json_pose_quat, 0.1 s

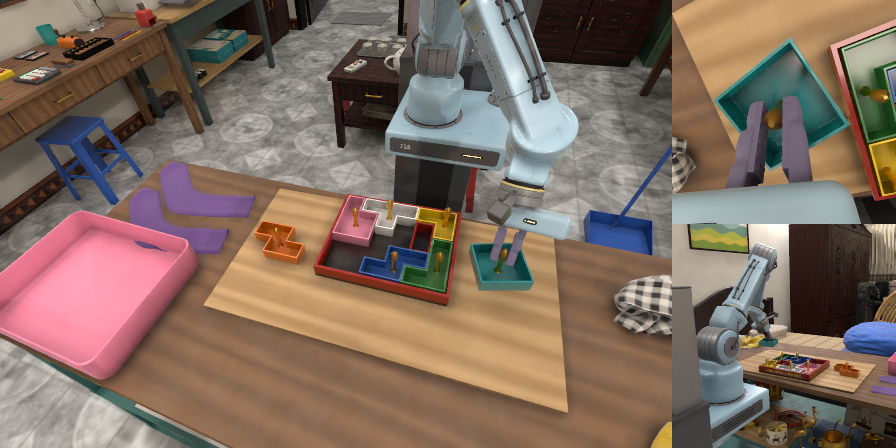R 602 206 139, 51 -5 -86, -13 -99 -2, 13. Base. Camera 1033 124 625, -62 -30 -72, -36 93 -8
{"arm": {"position": [0.602, 0.206, 0.139], "rotation": [0.008, 0.962, -0.064, 0.267], "gripper": 0.013}, "base": [0.000, 0.000, 0.000]}

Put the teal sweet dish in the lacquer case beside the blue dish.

{"arm": {"position": [0.602, 0.151, 0.147], "rotation": [0.015, 0.960, -0.090, 0.266], "gripper": 0.007}}
